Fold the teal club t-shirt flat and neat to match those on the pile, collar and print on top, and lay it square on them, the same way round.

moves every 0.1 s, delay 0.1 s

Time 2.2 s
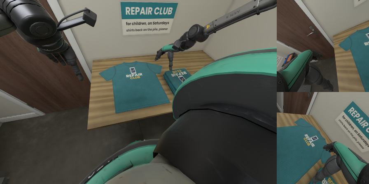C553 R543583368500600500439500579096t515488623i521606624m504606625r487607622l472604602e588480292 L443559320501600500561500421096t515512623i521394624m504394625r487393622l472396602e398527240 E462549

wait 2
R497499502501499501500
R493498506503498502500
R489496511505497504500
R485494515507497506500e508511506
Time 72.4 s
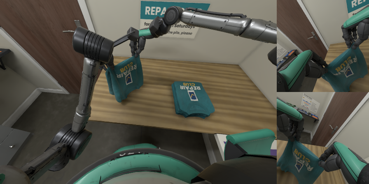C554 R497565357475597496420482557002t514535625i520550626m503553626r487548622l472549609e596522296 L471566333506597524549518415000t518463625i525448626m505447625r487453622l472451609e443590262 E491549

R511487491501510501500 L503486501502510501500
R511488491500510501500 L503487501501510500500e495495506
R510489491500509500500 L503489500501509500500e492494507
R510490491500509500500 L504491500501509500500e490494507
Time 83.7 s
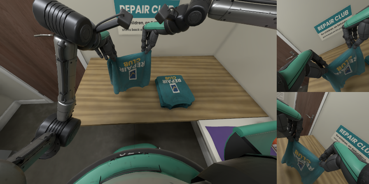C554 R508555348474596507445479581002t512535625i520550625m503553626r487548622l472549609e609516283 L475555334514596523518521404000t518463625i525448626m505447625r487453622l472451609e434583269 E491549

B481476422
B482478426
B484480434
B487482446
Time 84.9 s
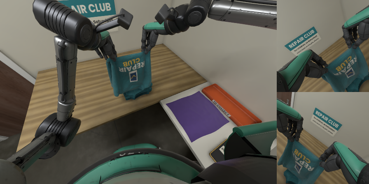C554 R508555347474596507445479581002t512535625i520550625m503554626r487548622l472549609e610516283 L475555334514596523518521404000t519463625i525448626m505448625r487453622l472451609e434583269 E491549

hold
hold
hold
hold
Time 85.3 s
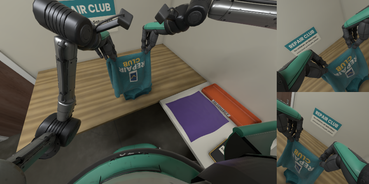C554 R508555348474596507445479581002t512535625i520550625m503554626r487548622l472549609e609516283 L475555334514596523518521404000t519463625i525448626m505448625r487453622l472451609e434583269 E491549

hold
hold
hold
hold
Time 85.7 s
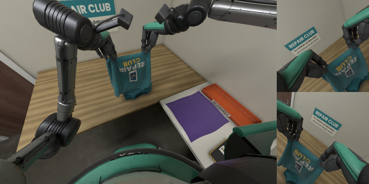C554 R508555348474596507445479581002t512535625i520550625m503554626r487548622l472549609e609516283 L475555334514596523518521404000t519463625i525448626m505448625r487453622l472451609e434583269 E491549

hold
hold
hold
hold
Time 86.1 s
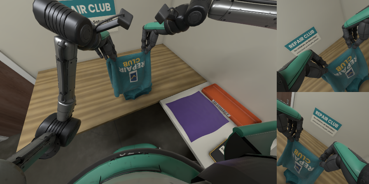C554 R508555348474596507445479581002t512535625i520550625m503554626r487548622l472549609e609516283 L475555334514596523518521404000t519463625i525448626m505448625r487453622l472451609e434583269 E491549

hold
hold
hold
hold
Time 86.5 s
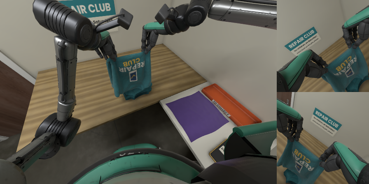C554 R508555348474596507445479581002t512535625i520550625m503554626r487548622l472549609e609516283 L475555334514596523518521404000t519463625i525448626m505448625r487453622l472451609e434583269 E491549

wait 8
R503500497 L504500496e499498502
R507500494499499499500 L508500493499499500500e498497503
R510499492 L510500491
R510499492499498499500 L511499490498499500500e499495504
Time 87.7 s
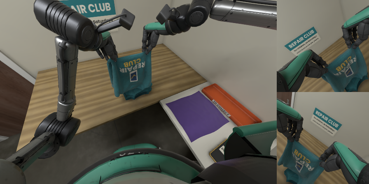C554 R509555346474596506444480581002t512535625i520550625m503554626r487548622l472549609e610516282 L477555332514596523518521404000t519463625i525448626m505448625r487453622l472451609e433583270 E491549

R511500491499498499500 L512500489e477482511
R511501491498498499500 L512500489498499500500e463471516
R511501491498499499500 L511501489498499499500e461465517
R511500490498498499500 L512501488497499499500e471466515
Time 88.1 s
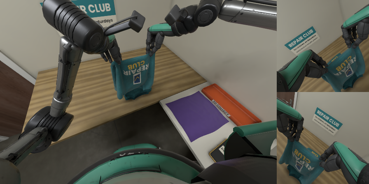C554 R514555343475597504442482580002t512535625i520550625m503554626r487548622l472549609e613517279 L481555329513597522519519404000t519463625i525448626m505448625r487453622l472451609e426577274 E491549

R513500489499498498500 L513501488497499499500e478468513
R513500489499498498500 L513501488e485469512
R513501489498498499500 L514502487498499499500e489471511
R513502488498498499500 L513502487497499500500e493472511
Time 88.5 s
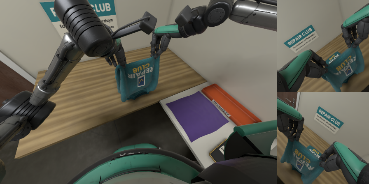C554 R519556339477597502440484578002t512535625i520550625m503554626r487548622l472549609e616519274 L487556324514597519521516404000t519463625i525448626m505448625r487453622l472451609e417564279 E491549

R514502487498499498500 L514502486497499500500e497474510
R515505485498499498500 L514504485497500499500e499479508
R515507484498499498500 L515507483497500499500e501484507
R514510483498499498500 L514510483497500499500e502487506
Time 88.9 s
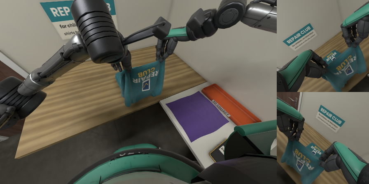C554 R524557334479598499438487578002t512535625i520550625m503554626r487548622l472549609e620521268 L492557318514598516522513403000t519463625i525448626m505448625r487453622l472451609e415554283 E491549

R511512486498500498500 L511512486497501499500e501489504
R507515490497500498500 L507515491497501499500e496490501
R502519497 L502518498497501500500e491491499
R498520504498499499500 L498520504e488491496
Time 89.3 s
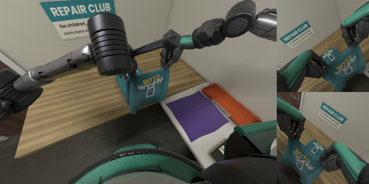C554 R529562328481598496438491578002t512535625i520550625m503554626r487548622l472549609e622524263 L497562312515598513522509403000t519463625i525448626m505448625r487453622l472451609e415549285 E491549

R495518510 L494518510498500500500e485491495
R493511515499500499500 L492511514498500499500e486492494
R490506519499500498500 L490506519
R488504522 L489504522499501499500
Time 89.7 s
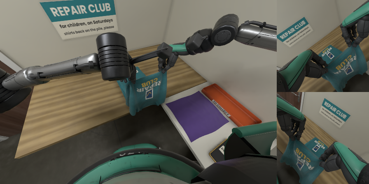C554 R527569331482598494437493577002t512535625i520550625m503554626r487548622l472549609e621524267 L495569315515598510522507403000t519463625i525448626m505448625r487453622l472451609e410545283 E491549

R488504523499500499500 L489504523499500499500
R489505523 L489505522498500500500
R490506522499500499500 L490506521
R490506521 L489506521499500500500
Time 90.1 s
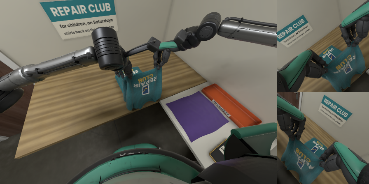C554 R523571340484598492437496577002t512535625i520550625m503554626r487548622l472549609e616522276 L491571324516598508521504402000t519463625i525448626m505448625r487453622l472451609e406546281 E491549

R490507520 L489507520499500499500
R490507520500500499500 L490507520
R490508519499500499500e485496517 L491508519
R490508519 L491508519499501500500
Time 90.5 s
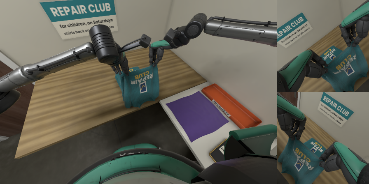C554 R519574348485598491436497577002t512535625i520550625m503554626r487548622l472549609e610521284 L487574333517598506521503402000t519463625i525448626m505448625r487453622l472451609e404547279 E491549

R491509518499500500500 L490509518
R492509517499500499500 L491509517499500500500
R492510516 L492510516499500500500
R492510516500500499500 L493510515499500499500
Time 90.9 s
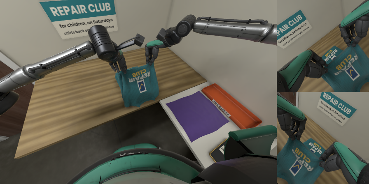C554 R515577355486598489436499577002t512535625i520550625m503554626r487548622l472549609e604521290 L483577340517599505521501402000t519463625i525448626m505448625r487453622l472451609e403548278 E491549

R493511515 L493510515499500499500
R493510514500500499500 L492511515
R493511513499500499500 L493511514499500500500
R493511513 L494511513
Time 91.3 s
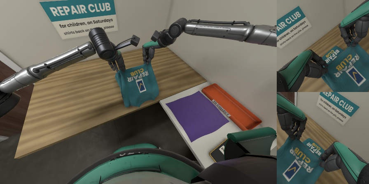C554 R512582361487598488436501577002t512535625i520550625m503554626r487548622l472549609e598522294 L481582346517598503521499402000t519463625i525448626m505448625r487453622l472451609e403549277 E491549

R494511513 L494510512
R494510512500500500500 L494511512499500500500
R495510511e489503507 L494510511
R495511510499500499500e488502507 L495510510
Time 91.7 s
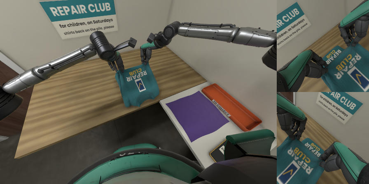C554 R510586367488598487436502577002t512535625i520550625m503554626r487548622l472549609e593524298 L478586351517599502520498402000t519463625i525448626m505448625r487453622l472451609e404550277 E491549

R495510509e489502506 L495510509
R495510508 L495510509499501499500
R496509508 L496508508
R497508508 L496507507
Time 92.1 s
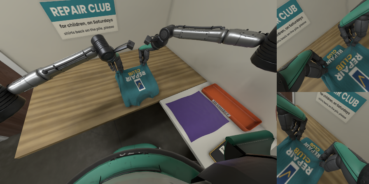C554 R508591370488598486436503577002t512535625i520550625m503554626r487548622l472549609e589526301 L476591355517598500520497402000t519463625i525448626m505448625r487453622l472451609e404552277 E491549

R498504505 L498505504
hold
hold
hold
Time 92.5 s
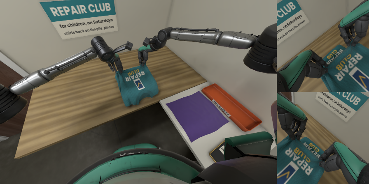C554 R507593372488598486436503577002t512535625i520550625m503554626r487548622l472549609e587527302 L475593357518598500520496402000t519463625i525448626m505448625r487453622l472451609e405552277 E491549

hold
hold
R500500500
hold
R499502502499499499500 L499501502
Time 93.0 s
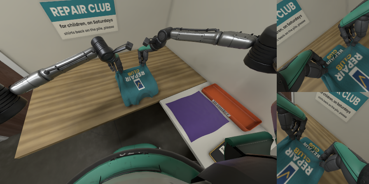C554 R507593372488598487436503577002t512535625i520550625m503554626r487548622l472549609e587527302 L475593357518598500520496402000t519463625i525448626m505448625r487453622l472451609e405552277 E491549

R498504505 L498503505499500500500
R496506507 L496506508
R495507509499500499500 L495507509499500500500
R495509510 L495508510499500500500
